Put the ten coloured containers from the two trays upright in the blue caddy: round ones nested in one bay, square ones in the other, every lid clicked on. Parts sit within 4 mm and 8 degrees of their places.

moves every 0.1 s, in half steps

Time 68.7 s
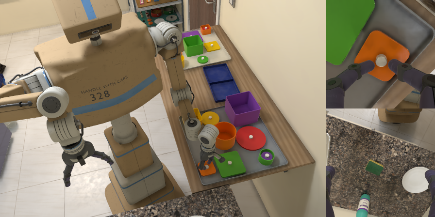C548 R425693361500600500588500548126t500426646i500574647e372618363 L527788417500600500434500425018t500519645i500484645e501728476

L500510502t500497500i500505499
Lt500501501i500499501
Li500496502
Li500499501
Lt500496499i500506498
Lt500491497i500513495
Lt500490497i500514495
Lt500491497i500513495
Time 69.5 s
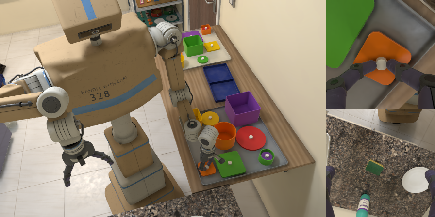C548 R425693361500600500588500548126t500426646i500574647e372618363 L527789417500600500433500425013t500516645i500487645e500728476

Li500513495
Lt500491497
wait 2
L501470504
L506440508498498500500
L519418517497492497500
L531408527495486493500
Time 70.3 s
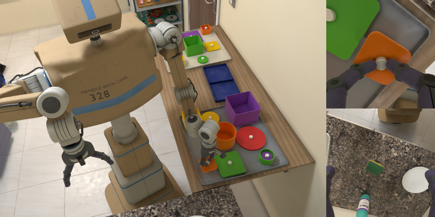C548 R425693361500600500588500548126t500426646i500574647e372618363 L529779419502600499435500424013t500516645i500487645e508727480

L545414545492480490500
L559428558490474490500
L562446569492470490500
L565460578494466488500
L563472584498464489500
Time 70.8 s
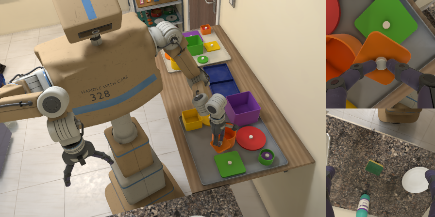C548 R425692361500600500588500548126t500426646i500574647e372618363 L543763432512599493453499412013t500516645i500487645e523723497

L560480589500464492500
L555486594499464494500
L548490595499464494500
L546492598501462496500
L541492599501462496500
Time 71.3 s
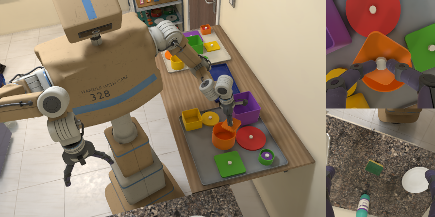C548 R425692361500600500588500548126t500426646i500574647e372618363 L560758460520598497489499401013t500516645i500487645e526718515

L537492602501462496500
L532492604503464497500e479488547
L529492607502462498500e467496540
L525492606502462498500e459502530
L523494606503464497500e460504522
